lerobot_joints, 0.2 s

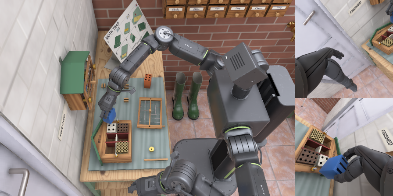R joints 110 27 -107 83 101 -46 -11, 617 -39 999, 21 -12 -97, 47 88 0, 51, tips 13 6 105, 20 70 105, 6 70 105, -8 35 47, -18 35 43. L joints 162 75 -129 113 96 -82 34, 447 352 1139, 0 0 -100, -100 0 0, 81, tips 13 11 103, 20 -89 104, 6 -90 105, -8 -34 56, -18 -33 50. Torso joints 646. Base. Camera 457 539 1953, -3 -56 -83, -100 4 1
{"right_j1.pos": 109.7, "right_j2.pos": 26.9, "right_j3.pos": -107.3, "right_j4.pos": 82.8, "right_j5.pos": 101.2, "right_j6.pos": -45.9, "right_j7.pos": -11.1, "right_grip.pos": 63, "right_thumb_x.pos": 12.7, "right_thumb_y.pos": 6.2, "right_thumb_z.pos": 104.6, "right_index_x.pos": 20.0, "right_index_y.pos": 69.7, "right_index_z.pos": 105.3, "right_middle_x.pos": 5.5, "right_middle_y.pos": 69.7, "right_middle_z.pos": 104.8, "right_ring_x.pos": -8.4, "right_ring_y.pos": 35.0, "right_ring_z.pos": 47.5, "right_little_x.pos": -18.2, "right_little_y.pos": 35.0, "right_little_z.pos": 42.8, "left_j1.pos": 161.6, "left_j2.pos": 75.2, "left_j3.pos": -129.4, "left_j4.pos": 112.5, "left_j5.pos": 95.6, "left_j6.pos": -81.5, "left_j7.pos": 34.0, "left_grip.pos": 100, "left_thumb_x.pos": 12.7, "left_thumb_y.pos": 10.6, "left_thumb_z.pos": 103.2, "left_index_x.pos": 19.7, "left_index_y.pos": -89.0, "left_index_z.pos": 104.3, "left_middle_x.pos": 5.5, "left_middle_y.pos": -89.5, "left_middle_z.pos": 105.2, "left_ring_x.pos": -8.4, "left_ring_y.pos": -33.9, "left_ring_z.pos": 55.5, "left_little_x.pos": -17.9, "left_little_y.pos": -32.5, "left_little_z.pos": 50.2, "t1.pos": 645.6, "forward.pos": 0.0, "left.pos": 0.0, "turn_left.pos": 0.0}

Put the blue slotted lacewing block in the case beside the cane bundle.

{"right_j1.pos": 105.7, "right_j2.pos": 21.1, "right_j3.pos": -102.5, "right_j4.pos": 76.0, "right_j5.pos": 108.0, "right_j6.pos": -47.8, "right_j7.pos": -25.5, "right_grip.pos": 45, "right_thumb_x.pos": 13.6, "right_thumb_y.pos": 24.4, "right_thumb_z.pos": 102.8, "right_index_x.pos": 19.2, "right_index_y.pos": 60.6, "right_index_z.pos": 104.4, "right_middle_x.pos": 5.2, "right_middle_y.pos": 60.5, "right_middle_z.pos": 103.1, "right_ring_x.pos": -8.8, "right_ring_y.pos": 34.5, "right_ring_z.pos": 48.1, "right_little_x.pos": -17.7, "right_little_y.pos": 34.2, "right_little_z.pos": 43.3, "left_j1.pos": 161.6, "left_j2.pos": 75.3, "left_j3.pos": -129.5, "left_j4.pos": 112.6, "left_j5.pos": 95.5, "left_j6.pos": -81.5, "left_j7.pos": 34.0, "left_grip.pos": 100, "left_thumb_x.pos": 12.6, "left_thumb_y.pos": 10.3, "left_thumb_z.pos": 103.3, "left_index_x.pos": 19.7, "left_index_y.pos": -89.0, "left_index_z.pos": 104.2, "left_middle_x.pos": 5.6, "left_middle_y.pos": -89.5, "left_middle_z.pos": 105.3, "left_ring_x.pos": -8.2, "left_ring_y.pos": -33.8, "left_ring_z.pos": 56.3, "left_little_x.pos": -17.3, "left_little_y.pos": -32.6, "left_little_z.pos": 50.6, "t1.pos": 646.2, "forward.pos": 0.0, "left.pos": -0.1, "turn_left.pos": 0.0}
